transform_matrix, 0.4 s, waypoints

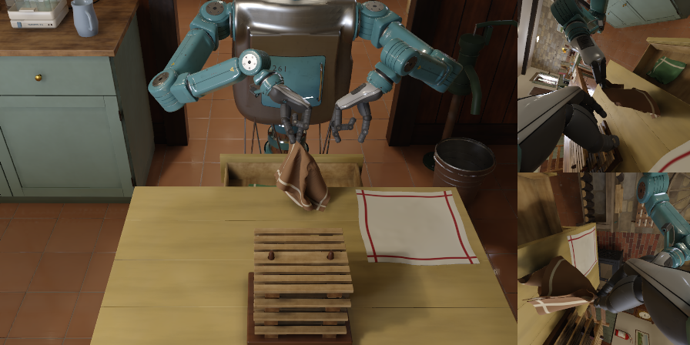R 563 -16 1012, 74 0 -67, 0 100 0, 0, tips 14 39 125, 16 52 126, 6 45 62. L 592 113 1036, 37 0 -93, 1 100 0, 25, tips 15 -19 124, 15 -75 125, 7 -43 74. Base. Camera 1661 -116 1779, -78 0 -62, 0 100 0
right matrix: -0.667 0.003 0.745 0.563 0.001 1.000 -0.003 -0.016 -0.745 -0.001 -0.667 1.012; gripper: 0.000; thumb: 0.014 0.039 0.125; index: 0.016 0.052 0.126; middle: 0.006 0.045 0.062
left matrix: -0.929 0.006 0.369 0.592 0.007 1.000 0.002 0.113 -0.369 0.004 -0.929 1.036; gripper: 0.025; thumb: 0.015 -0.019 0.124; index: 0.015 -0.075 0.125; middle: 0.007 -0.043 0.074
base: 0.000 0.000 0.000

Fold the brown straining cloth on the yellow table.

right matrix: -0.681 0.008 0.732 0.587 0.006 1.000 -0.006 -0.030 -0.732 0.000 -0.681 1.046; thumb: 0.017 0.062 0.116; index: 0.021 0.031 0.117; middle: 0.006 0.045 0.063
left matrix: -0.858 0.006 0.514 0.590 0.003 1.000 -0.005 0.126 -0.514 -0.003 -0.858 1.031; thumb: 0.015 -0.020 0.124; index: 0.015 -0.074 0.125; middle: 0.007 -0.043 0.073
